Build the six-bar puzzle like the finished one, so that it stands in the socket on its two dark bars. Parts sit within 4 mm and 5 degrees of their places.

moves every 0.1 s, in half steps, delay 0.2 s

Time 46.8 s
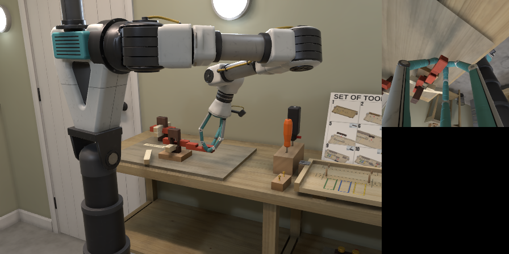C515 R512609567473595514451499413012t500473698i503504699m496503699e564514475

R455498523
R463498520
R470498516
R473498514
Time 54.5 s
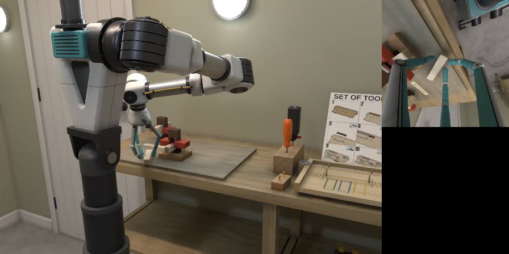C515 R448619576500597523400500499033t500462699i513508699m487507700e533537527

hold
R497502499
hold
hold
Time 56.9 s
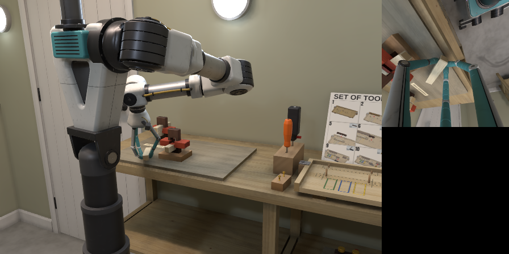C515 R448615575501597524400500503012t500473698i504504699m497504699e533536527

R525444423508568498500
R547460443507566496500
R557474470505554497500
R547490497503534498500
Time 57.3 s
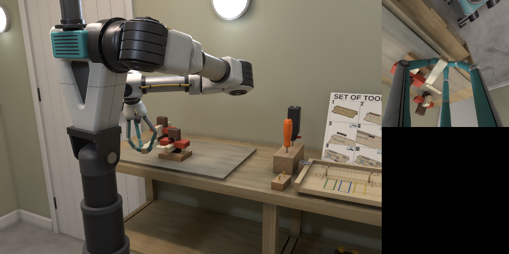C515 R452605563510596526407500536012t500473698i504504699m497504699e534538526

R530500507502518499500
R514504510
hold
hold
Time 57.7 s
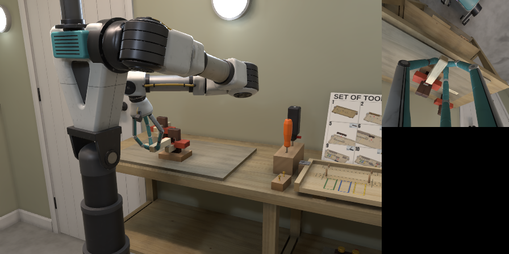C515 R459605563515595526413500550012t500473698i504504699m497504699e537539522

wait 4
R498500501
R500504504
R504508510501500502500
R506508513502500503500
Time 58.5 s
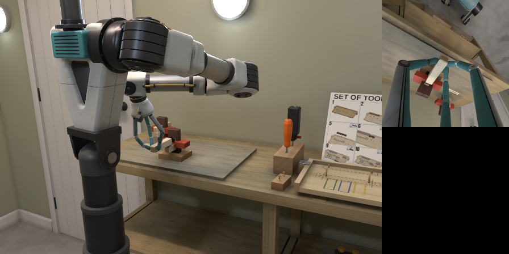C515 R459605564515595526413500550012t500473698i504504699m497504699e537539522

R508506516
R509502518
R508500521
R509500523
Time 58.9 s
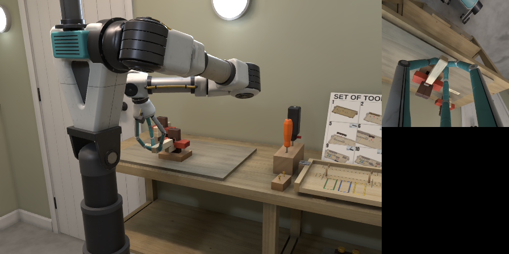C515 R461606566513595527413498550012t500473698i504504699m497504699e538539521

R510500524
R513498525
R513498529e510484496
R515498533
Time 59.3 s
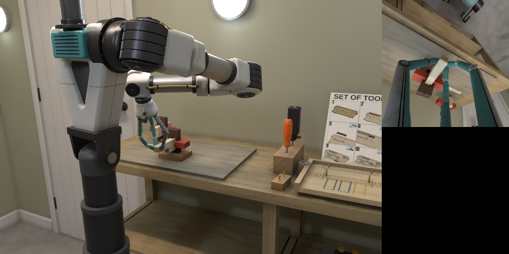C515 R463607570513595527413498550012t500473698i504504699m497504699e539538520

R517498534
R518498536
R519498538
R520498540
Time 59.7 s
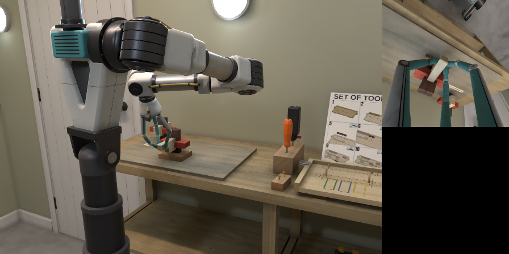C515 R466607575513595527413498550012t500473698i504504699m497504699e540536520

R518498533502500499500
R514498527
R507498515
hold
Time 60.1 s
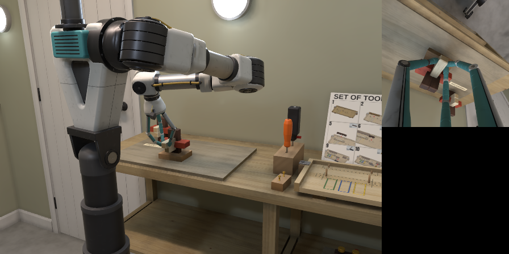C515 R469607581513595527413498550012t500473698i504504699m497504699e541534520

hold
hold
hold
hold
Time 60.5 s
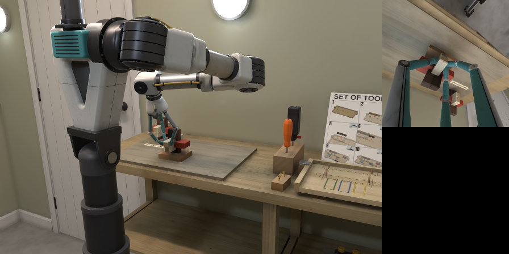C515 R470607583513595527413498550012t500473698i504504699m497504699e541534520

hold
R498498504500502500500t500523493i472483484m529481483
R501498509t500519495i477485488m524484487
R503498512500504500500t500515496i481488490m521486489
R503498512t500513497i484489492m518488491
Rt500512498i486490493m516489492
Rt500511498i487491494m514490493
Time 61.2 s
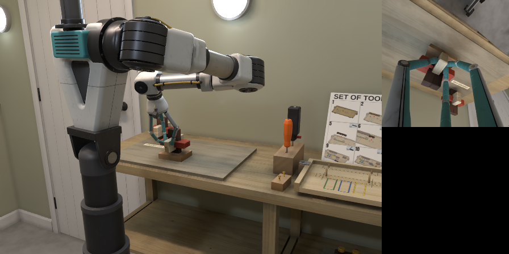C515 R471607584514595527414498551013t500473698i505504699m497504700e540534520

Rt500510498i488492495m513491494
Ri489493495
Rt500510498m512492494
Rt500509498
Ri490493495
hold
R498500501499500503500m511492495
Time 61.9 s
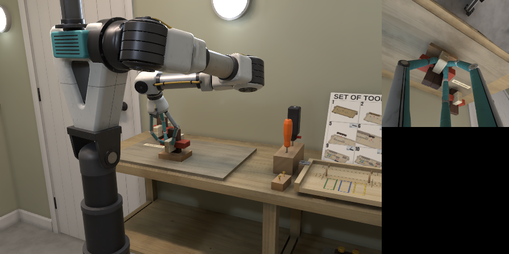C515 R471607585514595527414498552014t500472699i505503699m497503700e540534520

Ri490494496
hold
R497498499500500500500
Rt500495500i503501499m497500499
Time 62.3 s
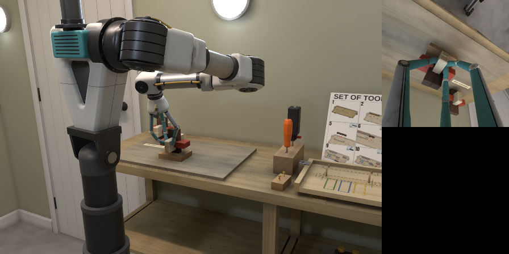C515 R471607585513596527414497552014t500471699i505503699m497503700e541534520

hold
Rt500495501i503502500
Rt500495500i504503501m497500499
Rt500496500i505503501m496501500
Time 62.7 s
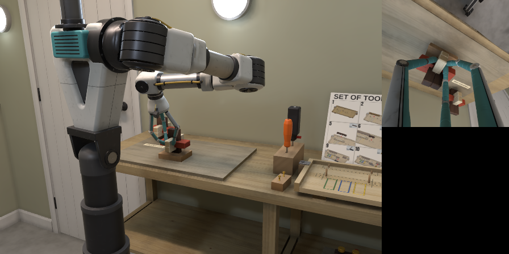C515 R471607585513596527414497552020t500467699i508504698m495504699e541534520

Rm496502501
Rm495503501
Rm496503501
hold
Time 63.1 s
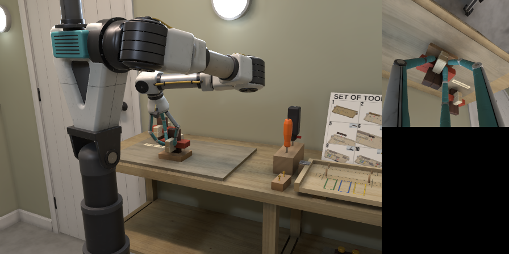C515 R471607585513596527414497552030t500463699i513507699m490505699e541534520

hold
R493496497
R490490492
R483474484
R480458475
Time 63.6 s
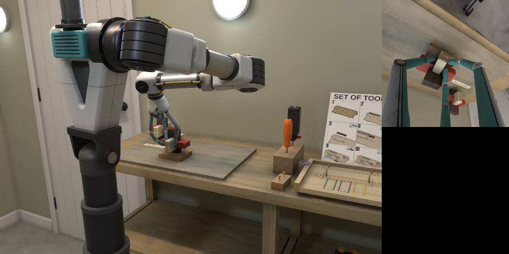C515 R471606585513596527414497552032t500463699i513508699m487508700e541534520

R479436473
R481420474
R487410482
R491410489
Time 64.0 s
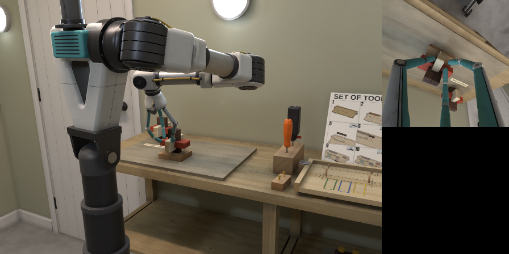C515 R468599581513595527414497552032t500463699i513508699m487508700e541530521

R492426495
R496444498
R497468499
hold
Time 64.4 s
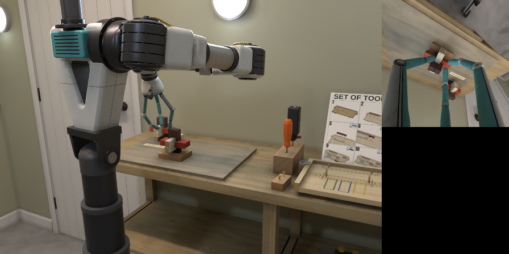C515 R467586579513595527414497552032t500463699i513508699m487508700e541524523

hold
hold
hold
hold
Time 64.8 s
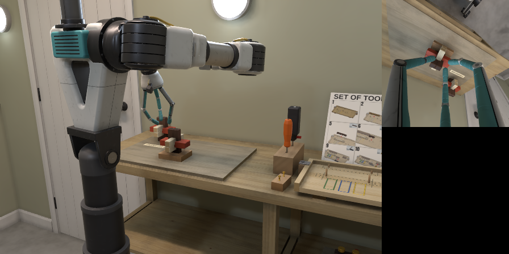C515 R467583579513596527414497552032t500463699i513508699m487508700e541522523

hold
hold
hold
hold
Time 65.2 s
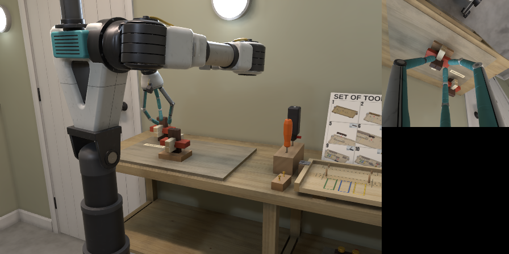C515 R467583579513596527414497552032t500463699i513508699m487508700e541522523

hold
hold
hold
hold
